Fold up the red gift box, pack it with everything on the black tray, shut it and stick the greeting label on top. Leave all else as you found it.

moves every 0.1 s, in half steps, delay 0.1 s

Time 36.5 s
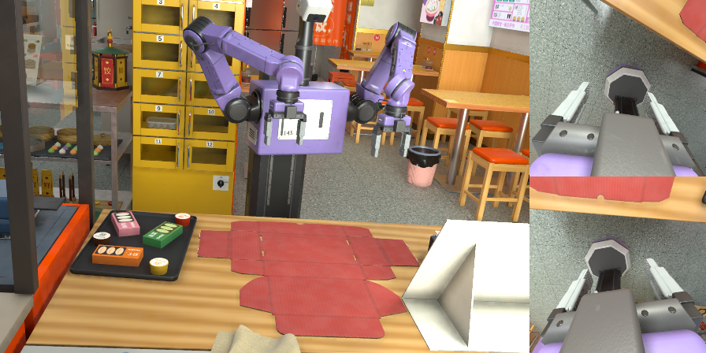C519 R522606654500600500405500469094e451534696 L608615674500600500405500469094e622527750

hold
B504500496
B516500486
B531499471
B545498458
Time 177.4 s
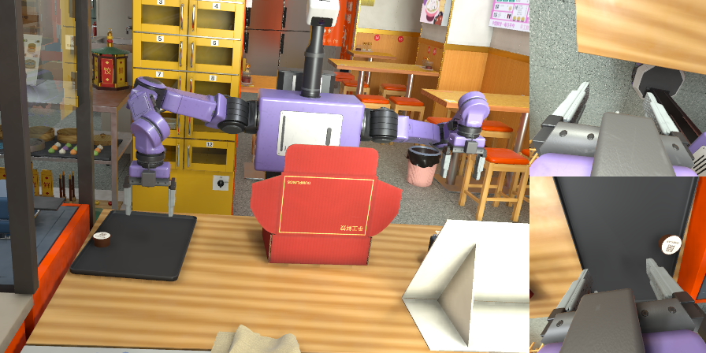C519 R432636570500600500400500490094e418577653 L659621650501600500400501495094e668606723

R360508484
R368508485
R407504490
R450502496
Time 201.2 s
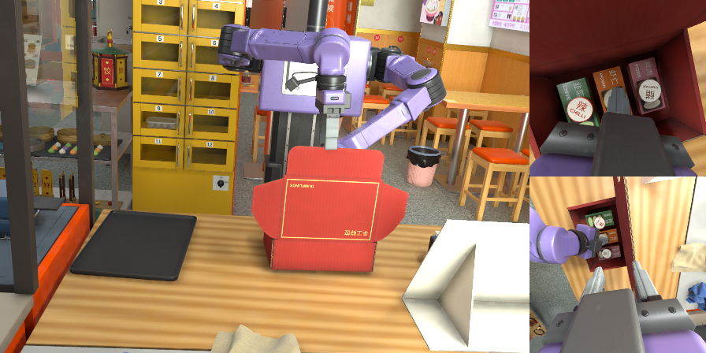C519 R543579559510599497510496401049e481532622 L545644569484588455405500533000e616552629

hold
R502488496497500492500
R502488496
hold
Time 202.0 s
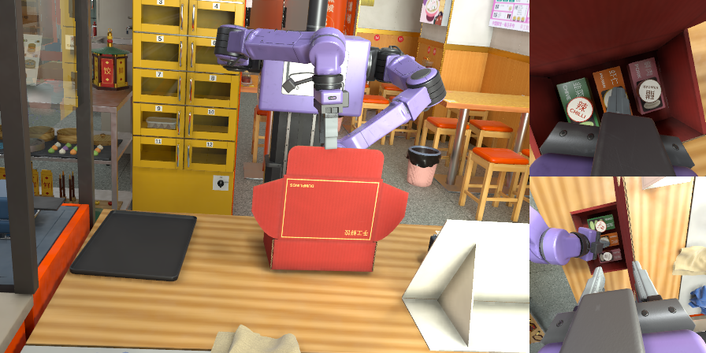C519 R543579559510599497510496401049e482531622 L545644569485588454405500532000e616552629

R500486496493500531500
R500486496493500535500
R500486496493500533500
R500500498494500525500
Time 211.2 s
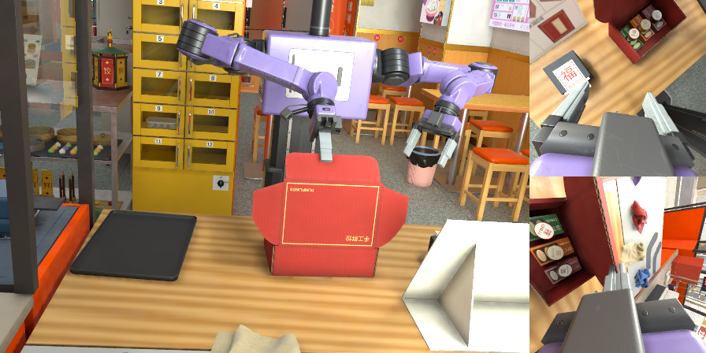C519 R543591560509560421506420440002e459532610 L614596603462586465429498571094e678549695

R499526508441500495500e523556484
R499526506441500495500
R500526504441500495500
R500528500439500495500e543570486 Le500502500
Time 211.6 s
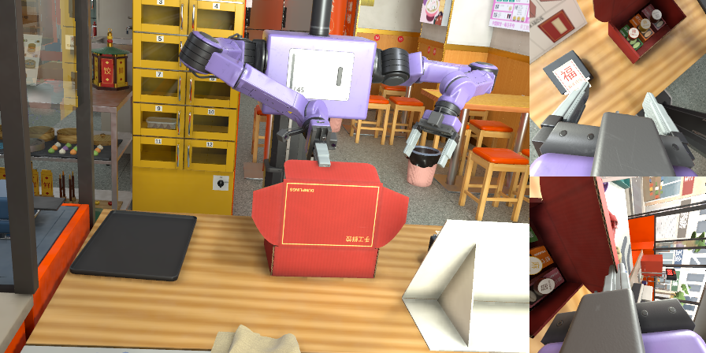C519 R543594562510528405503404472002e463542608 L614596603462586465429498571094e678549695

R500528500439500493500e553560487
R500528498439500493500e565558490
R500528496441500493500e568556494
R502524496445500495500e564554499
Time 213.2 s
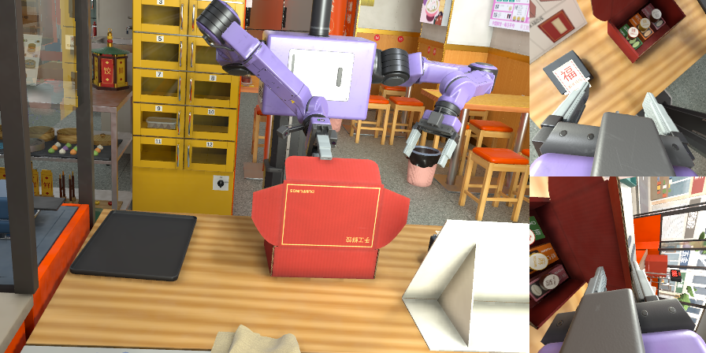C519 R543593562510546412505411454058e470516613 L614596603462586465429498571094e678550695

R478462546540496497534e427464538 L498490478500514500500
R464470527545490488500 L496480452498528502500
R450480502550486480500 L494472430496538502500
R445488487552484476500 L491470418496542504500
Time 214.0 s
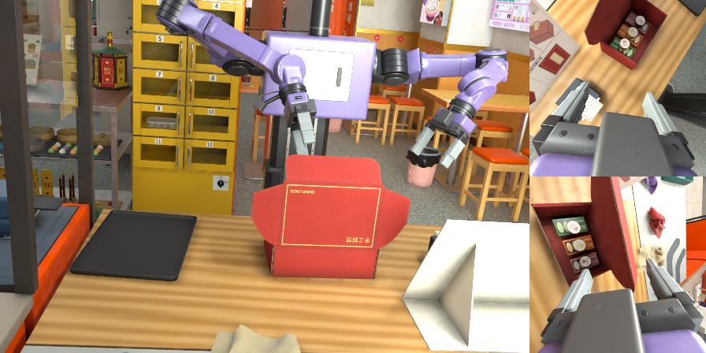C519 R530585566531581450502447415094e438517628 L612590584450584479459498591094e674533669

R424522456548484476500 L449520396496536504500
R417538445546484478500 L437536397496530502500
R412550437544486480500 L431548401496526502500
R414552437542486480500 L434550409496524502500
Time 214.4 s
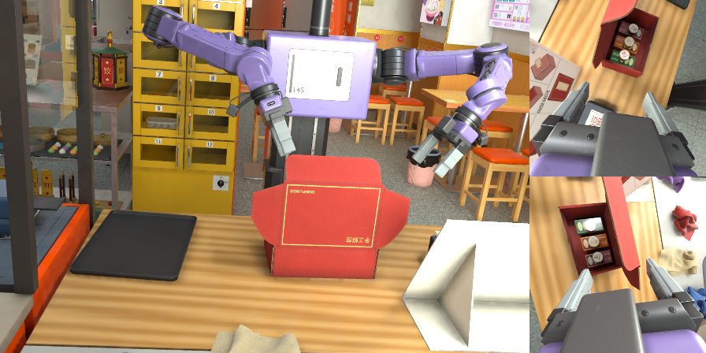C519 R517589558546586477504473404094e432528628 L604593567444583490480498598094e662532647

R415554439543486482500 L452538436
R419552441541488482500 L475520466498508500500
R440536457529492487500 L493508489
R470518478
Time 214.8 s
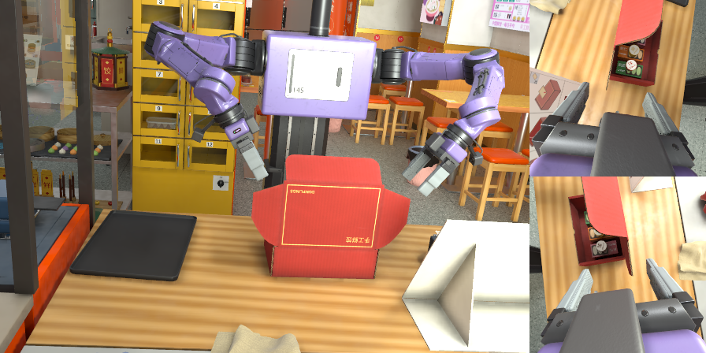C519 R502598547555583503510497401094e439537621 L596599556443582495489499599094e654536637

R492502495
R498500500500500500500
hold
hold
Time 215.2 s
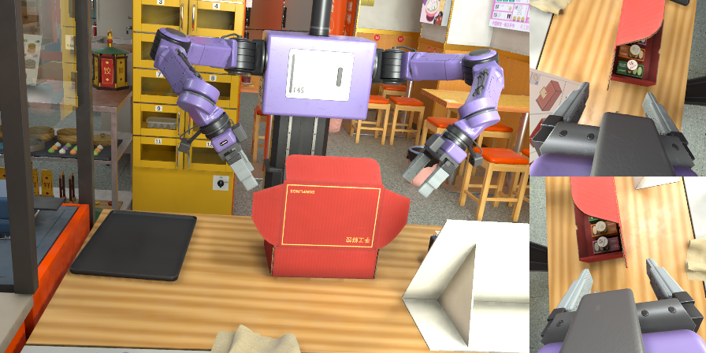C519 R500599546557582507511500401094e440538620 L596599557443582494489500599094e654536637

hold
hold
R516516495498502500460 L487518491498500500460
R529536489496502498460 L474536480494500501460
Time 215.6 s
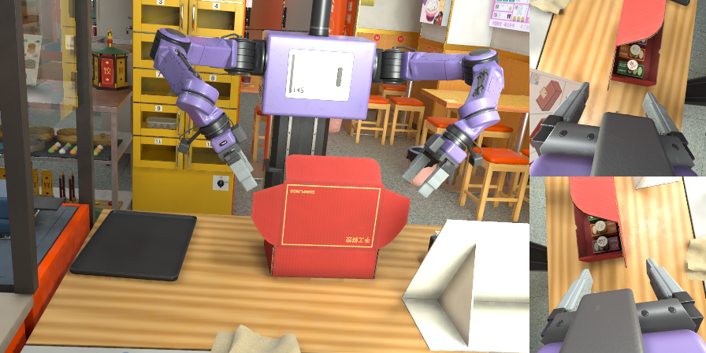C519 R500599546557582507511500401094e440538619 L596599556443582494489500599094e653536637

R541554484494502499468e519530484 L463552471494500501460
R539556483494502499500 L463554469494502501500
R529538487494502501500 L474538478
L485518491496500500500
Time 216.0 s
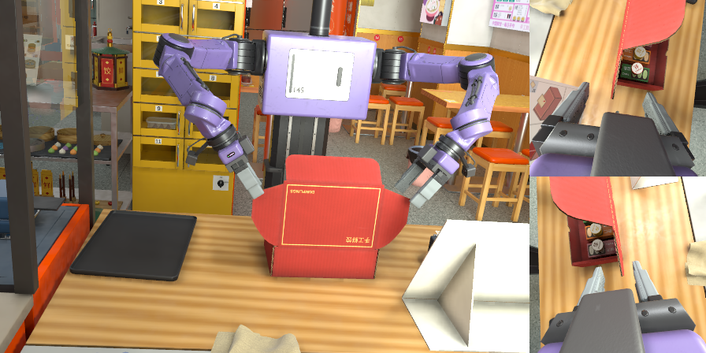C519 R506608543558582504510498401050e444542616 L590608552443582492490502599079e648540632

L496504500496498500486
hold
hold
R500502498500500500460 L500500498500500500460
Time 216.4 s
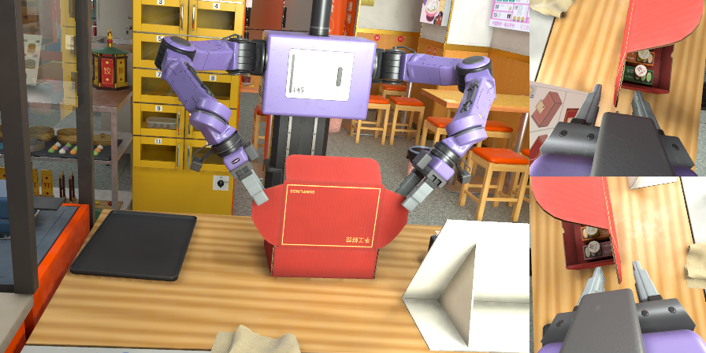C519 R507609543557582502510496401050e444542616 L589609551443581490489504599054e648540632

R500502498500500500460 L500500498500500500460
R500500500500500500460 L500498500500500500460
L500498502500500500470
hold
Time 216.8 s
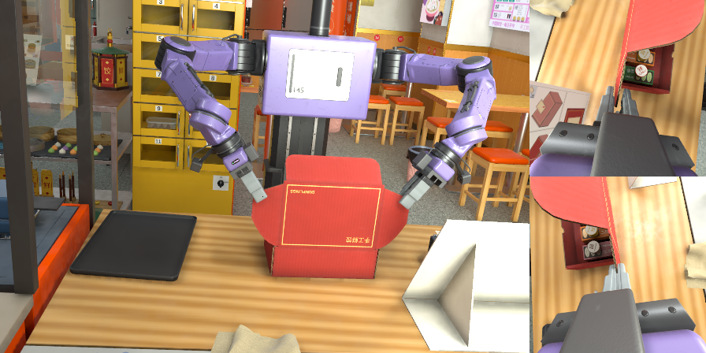C519 R507609543557582503510496401002e444542616 L589609551443581490489504599013e648540632

L500500500
hold
hold
hold
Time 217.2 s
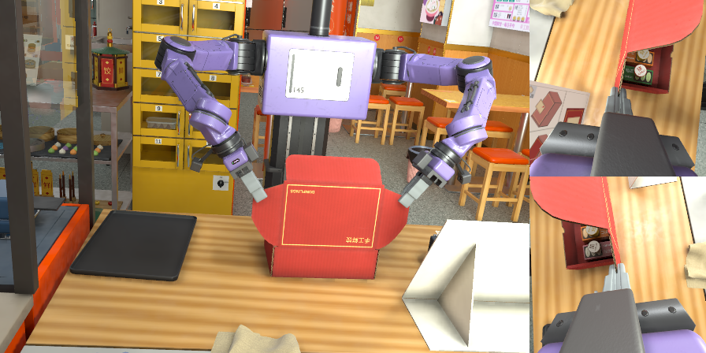C519 R507609543557582502510496401002e444542616 L589609551443581491489504599002e648540632

hold
L498500500e490476495
Le477452490
Le469440489
L498500500500500498500e461440485
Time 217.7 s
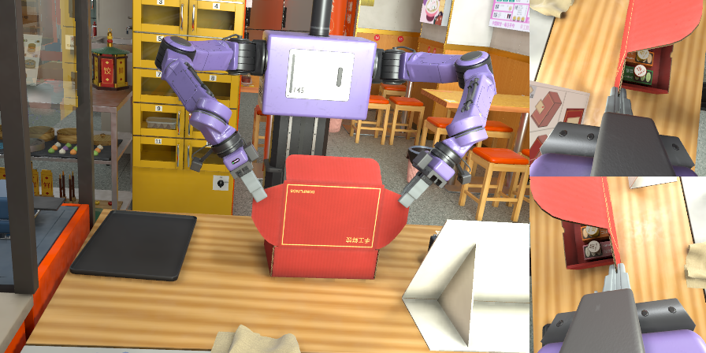C519 R507609543557582502510496401002e444542616 L589609551442581491489504599002e646535631

Le457442488
Le450446484
Le447448486
Le443452487
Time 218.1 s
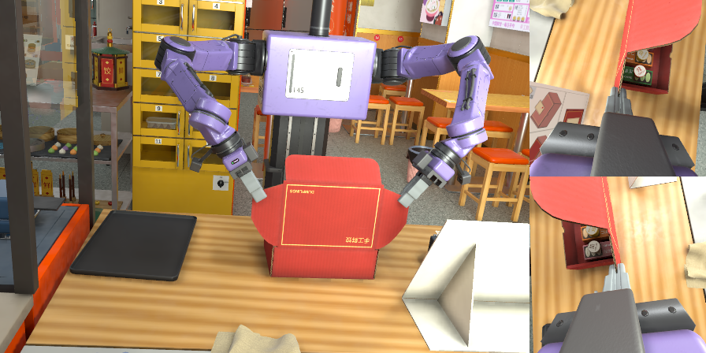C519 R507609543557582502510496401002e444543616 L589609551442581491489503599002e639526629

Le439456487
Le433460486
L500502500e429464486
Le425468486
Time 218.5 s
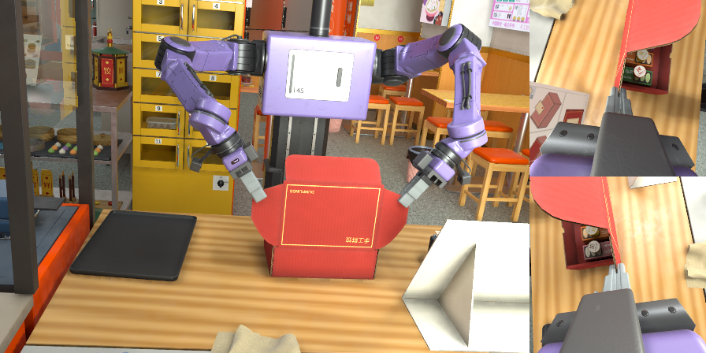C519 R507609543557582502510496401002e444543617 L589609551441580491489503599002e629520627

Le423474487
R501500506500510498500 L498502504499490494500
R501500516500530498500 L497502512500470496500e463452515
R502500524498550498500 L494502521498450496500
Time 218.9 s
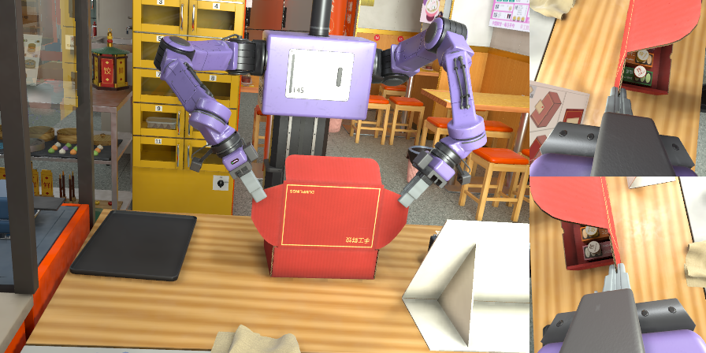C519 R507609543558582499504496400002e442542618 L589609552442580487484504599002e621515626

R505500532498560496500 L492502529498440498500
R507500532500562496500 L488502529500436498500
R509502531500562496500 L486502529500436500500
R513502529500562496500 L484504527500436502500
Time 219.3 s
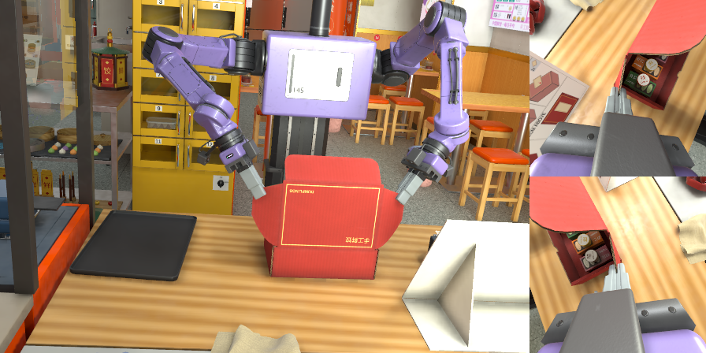C519 R507609548555580477468495406002e433536626 L587609556450579466449505586002e622505633

R516502529498562496500 L482504528500438502500
R518502527498556496500e526416504 L482504526500444502500
R518502521500546496500e548410494 L484504521502454502500
R515502517500536498500e571402486 L485506517502462502500e573534510
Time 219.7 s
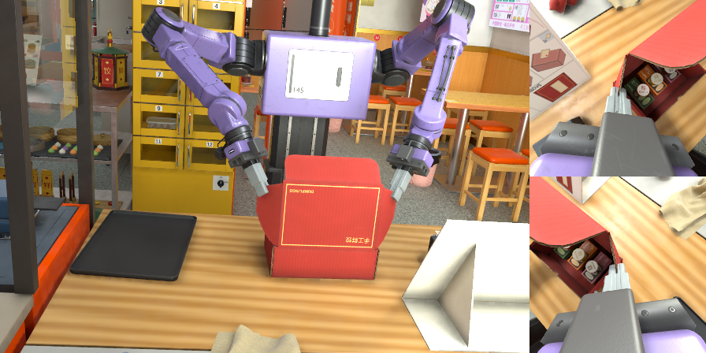C519 R509610552545579458437495423002e436522628 L585609560464578449423506564002e631504637

R511500513500530498500 L487506513502468502500e567544504
R513504517502534498500 L483504513502464502500e558550501
R516504519502544498500 L479504516500456504500e536546493
R520504520500556496500 L475504516499446506500e511538483
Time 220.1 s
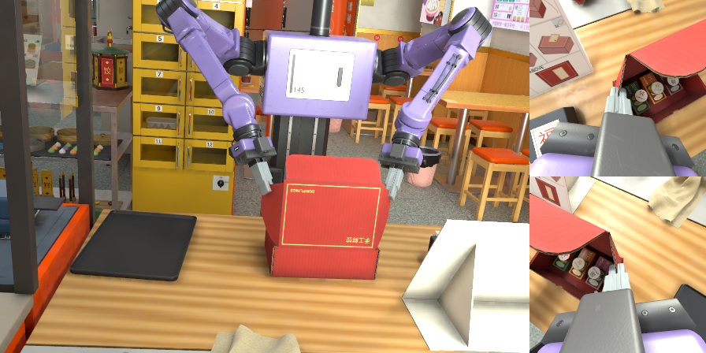C519 R512609555536578449422496438002e440516627 L583609561475578442410504544002e642512638

R522504518500560496500 L471504514499442506500e482524473
R525504512499562494500 L471504509499440506500e459514465
R527504510497562494500 L472504506499440506500
R527504508497560494500 L472504504499440508500
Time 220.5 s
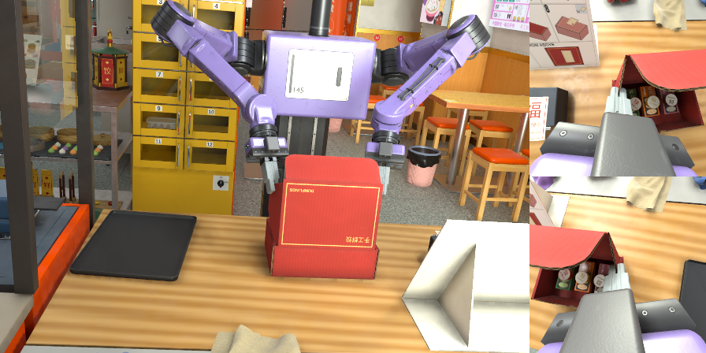C519 R515610557517576438404498471002e443522622 L578610563495576435401502510002e637515632

R527504508497558492500 L472506504497440508500
R519510514489546493500 L477510512489452507500
R510520525473528492500 L484520525474472502500
R503528536461510495500 L491528537464490499500
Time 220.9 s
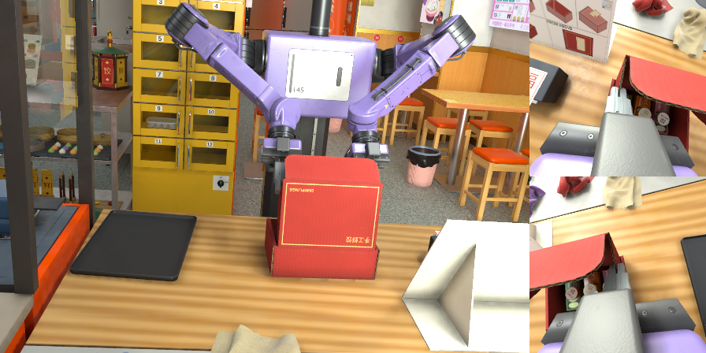C519 R518611560501571430400501500002e452523616 L575611565513571431402499480002e625516627

R497534540455500496500 L494534543457500496500
R495538541455496496500 L495538541457502496500
R495540539456494498500 L495540539455504494500
R493542535456494498500 L497542536455508494500e401554474
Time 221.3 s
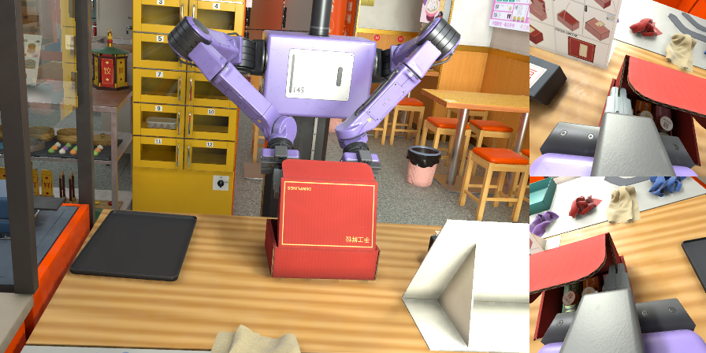C519 R518617566503549413400503498002e454533612 L574617572515549414402496481002e612520623

R493544533456492500500 L499544534457510490500e404568478
R494536529464492501500 L498536528465508491500
R498524520 L498522518
R499510510492496501500 L497510510492502499500
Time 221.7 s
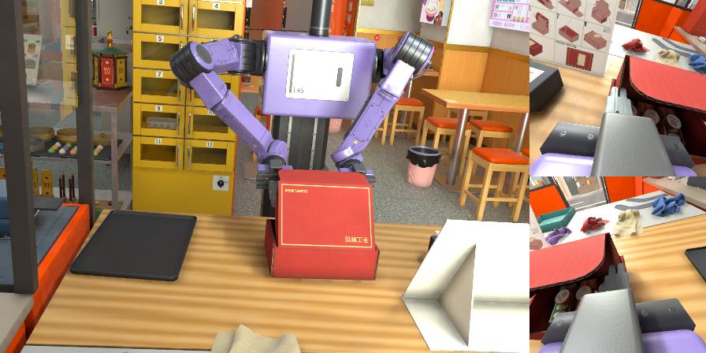C519 R517623571507528404400502494002e456547610 L574623576513528405401497486002e597530620

hold
hold
R502502502
R502502502502500500514
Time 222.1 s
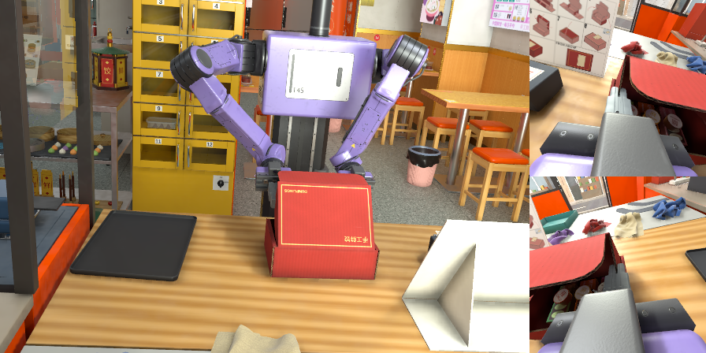C519 R517623571507527404400502493002e456548610 L574623577513527405401497486002e596530620

hold
L498500500502502500500
hold
hold
hold
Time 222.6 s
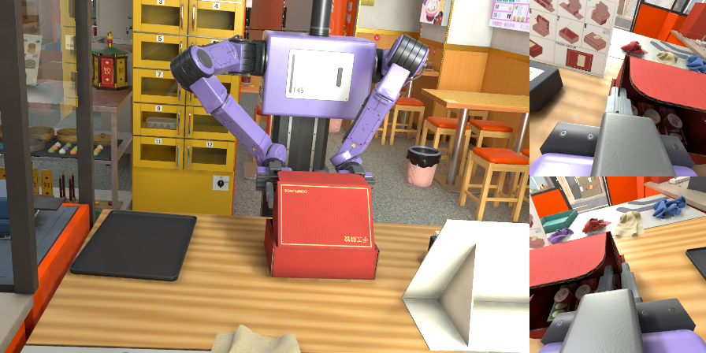C519 R517623571507528404400502493016e456548610 L574623577512527405401497487002e597530620

R498498504
R494490529
R486482553502498502500
R477478560511492513500
R470478547522486526500
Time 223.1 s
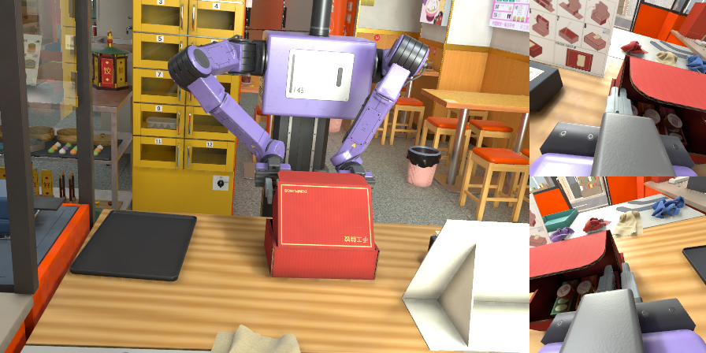C519 R515621578508530405400501491016e453547612 L574623577512527405401497487002e597530620

R464478529533482539500
R463478517540478545500
R467472509542476545500
R472468502544472544500
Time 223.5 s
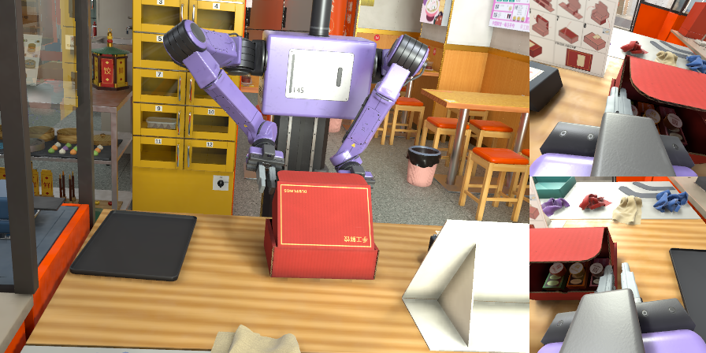C519 R509617582510551414405480477016e450526616 L574623577512527405401498487002e597530620

R482460496546470540500
R489454489547466538500
R495448484547464536500
R499448484547464532500
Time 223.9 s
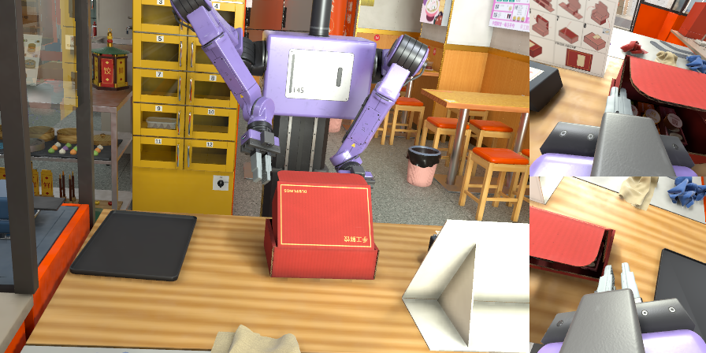C519 R506610581510574433418468453016e454501628 L574623577512527405401498487002e597530620

R501454486538470527500
R501462488530478520500
R501468488521484514500e648436560
R507472483517484511500e688456564
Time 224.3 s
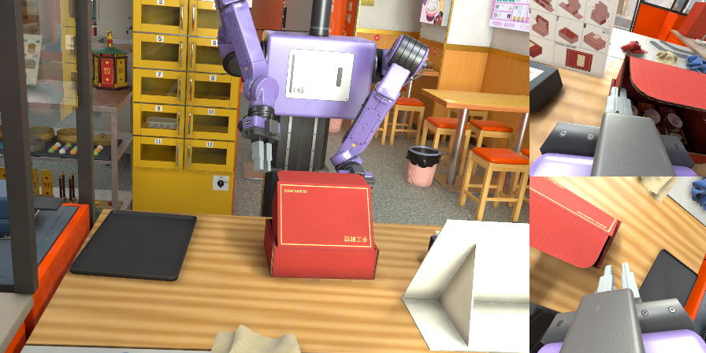C519 R506604580508587451430469435016e475484640 L574623577512527405401498487002e597530620

R503476488515486511500e704480567
R501484492511490507500e649498550
R496494502508496505500e568504524
Re506500503
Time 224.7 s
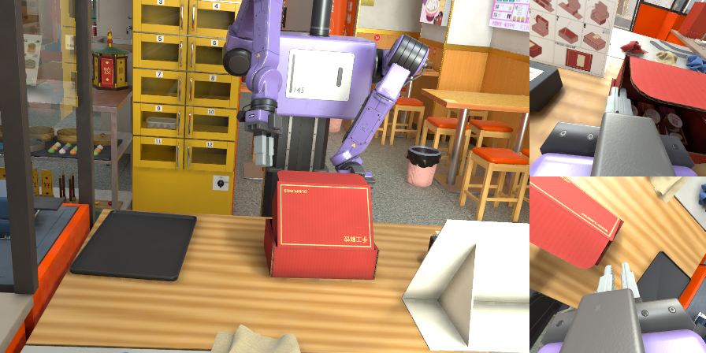C519 R507601578506590457436471429016e501482649 L574623577512527404401498487002e596530620

Re488498497
R506498497506496501540e502500496
R527494492521482506540
R549494486535468511540e559524489
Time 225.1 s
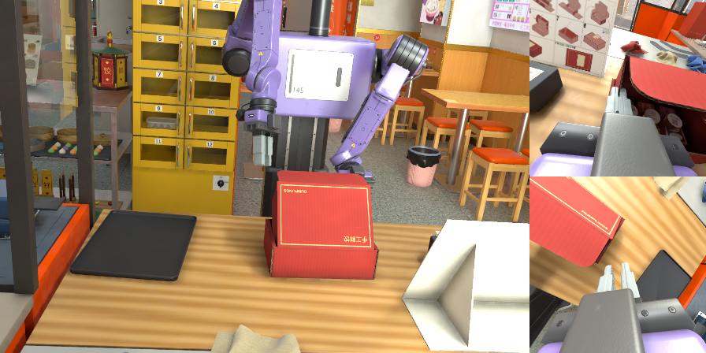C519 R508600578507592461439473426046e502482649 L574623577512527405401498487002e597530620

R571500482545458510533e549536466
R571506484543460506500e524536454
R547506490528474504500e509524463
hold
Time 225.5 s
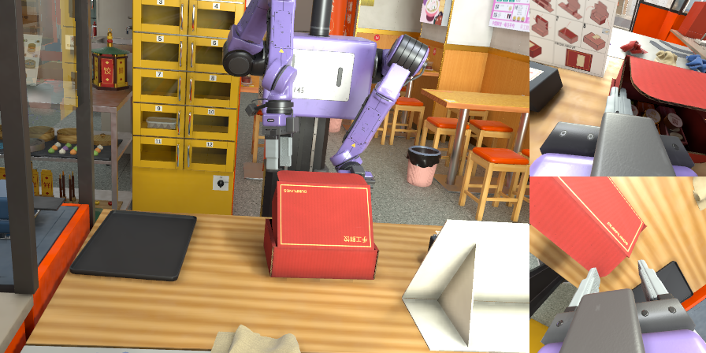C519 R519601575508599486458490410079e508488643 L574623577512527405401498487002e596530620

R506500499
hold
hold
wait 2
R486466499
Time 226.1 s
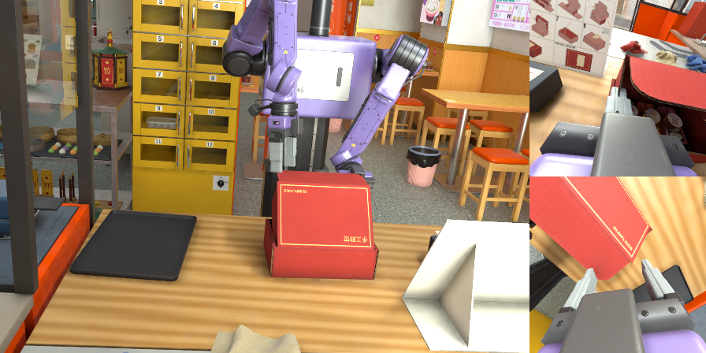C519 R519601575508599487459491409079e508488642 L574623577512527405401498487002e597530620

R474438496
R474438496
R484466499
hold
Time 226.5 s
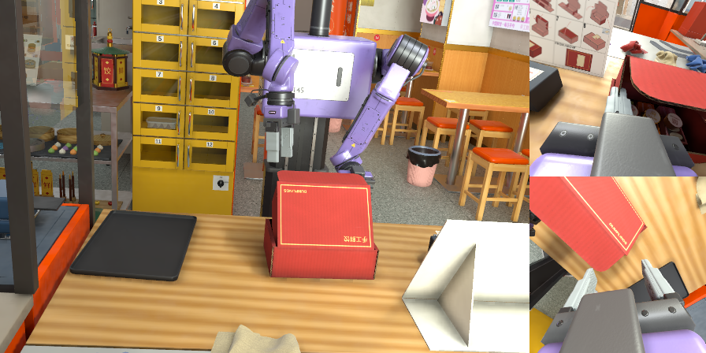C519 R516593575508599487459491409079e507485647 L574623577512527405401498487002e597530620

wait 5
R500500498
hold
hold
hold
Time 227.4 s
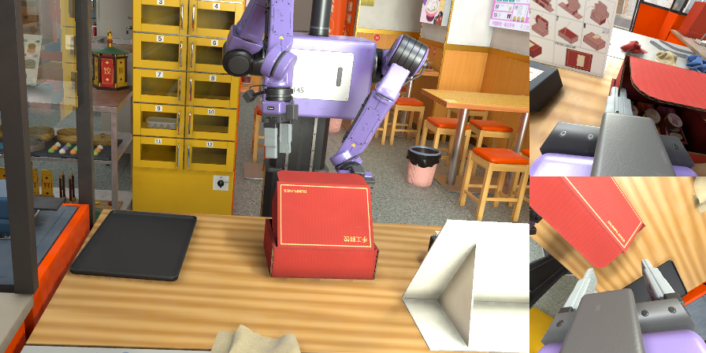C519 R515592575508599487459491409079e507485647 L574623577512527405401498487002e597530620

hold
R506502496498498498500
R517502487494496497500e506504496
R534502473489490493500e505508492
R554500455481486488500e505510486
R575498439475482484500e500512478
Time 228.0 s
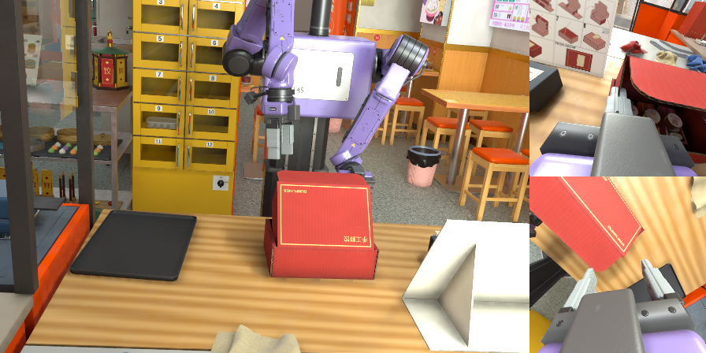C519 R519592572511598483462489408079e508486646 L574623577512527405401498487002e597530620

R592494426466480481500e498514472
R609488414458478477500e495518466
R618480404452480476500e495522462
R624470397446484478500e492526458
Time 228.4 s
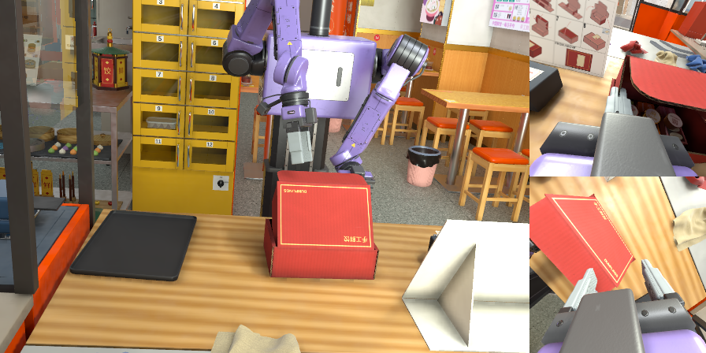C519 R535591559525591467471474408079e508489640 L574623577512527405401498487002e597530620

R621462391442492481500e492530455
R609454390440500483500e490534451
R591452394443510489500e487538447
R564456402451522496500e485544445
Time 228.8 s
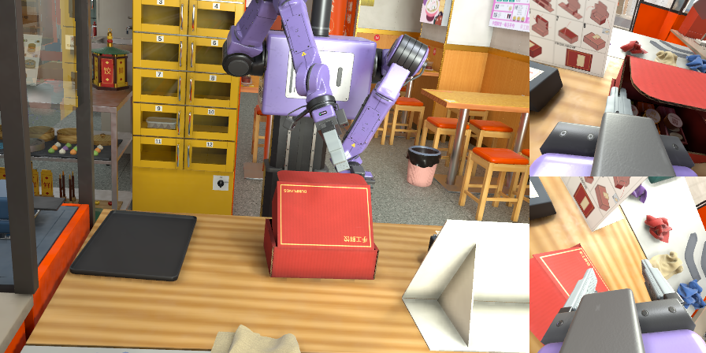C519 R555585541536573441471449419079e508495633 L574623577512527405401498487002e596530620

R539466412460532505500e481548443
R510482429475542512500e481554443
R486504449494546521500e481558445
R466526477514546527500e488560449
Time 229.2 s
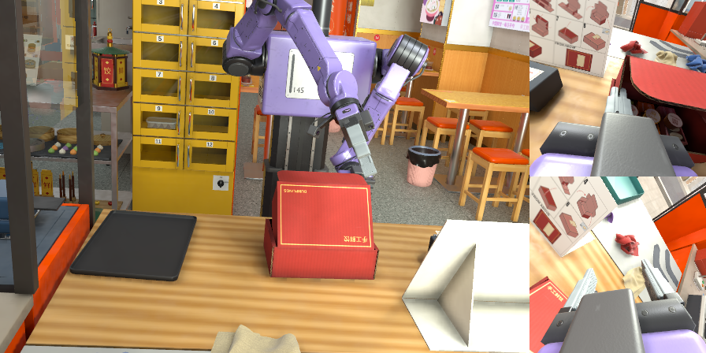C519 R561580526521559422460432438079e506504624 L574623577512527405401498487002e597530620

R456548506533542533500e492562455
R453564536551534536500e494562458
R457572562567524534500e495564462
R465572581579512529500e493564466
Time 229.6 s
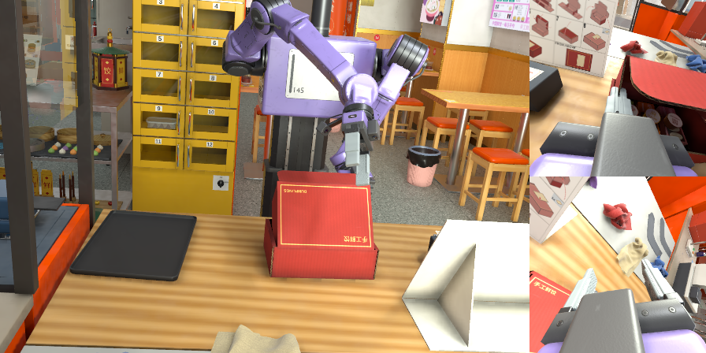C519 R554588527490574434458437435079e504514616 L574623577512527405401498487002e597530620

R474566597586500523500
R483554604592488514500
R491540605591478504500
R497526601588470495500
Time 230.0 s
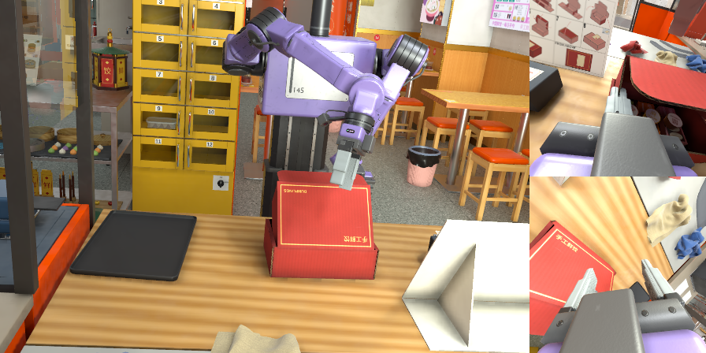C519 R550599543479595477465470411079e503524612 L574623577512527405401498487002e597530620

R498514591581466487500
R499504578573464482500
R499498564562464479500
R498494552552466476500
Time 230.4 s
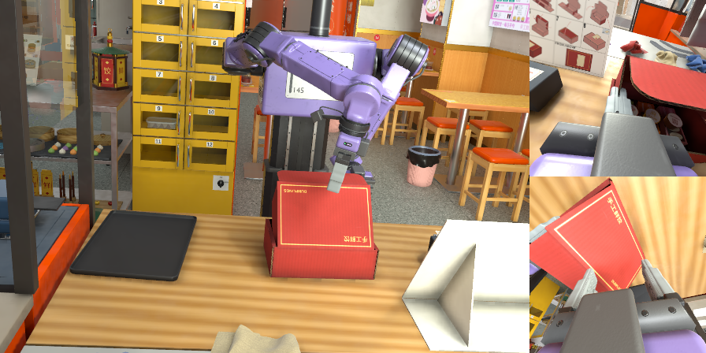C519 R549601559487597519484516403079e501532609 L574623577512527405401498487002e597530620

R497494540542470476500
R497494530532476479500
R498496520523482484500
R499496512515488491500
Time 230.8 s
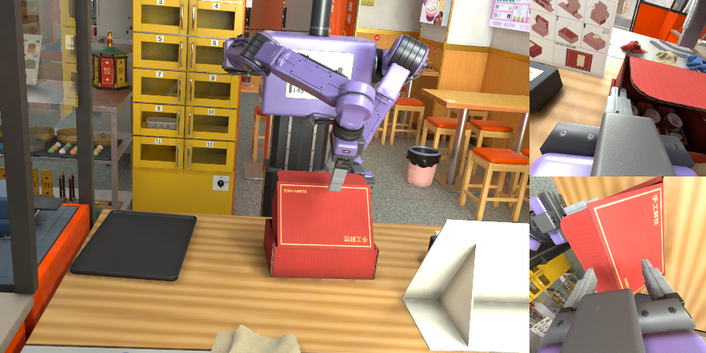C519 R549600565494591540504540409079e500537608 L574623577512527405401498487002e597530620

R499498506508494495500
hold
hold
hold
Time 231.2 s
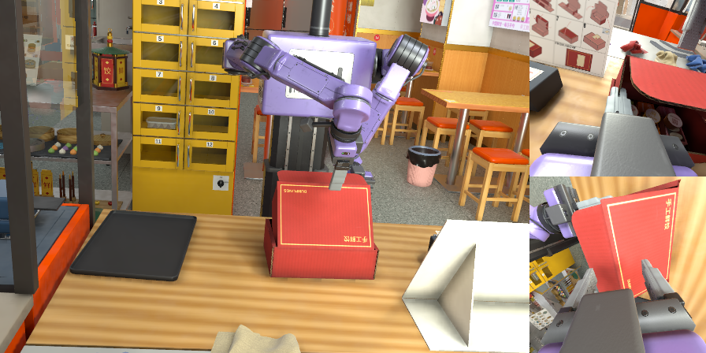C519 R549600567495590544509544411079e500538608 L574623577512527405401498487002e597530620

R501528514
R500556526498502500497
R499574534494500499500
R499570532490500499500
